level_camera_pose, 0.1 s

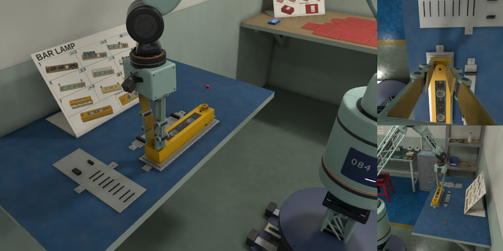R -98 538 699, 1 100 0, -70 1 72, 33. Base. Camera 1408, 0 58 82, 100 0 0
R475634425501600500430501572033 B500500500

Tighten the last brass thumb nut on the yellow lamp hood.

R475634425500600500410500544033
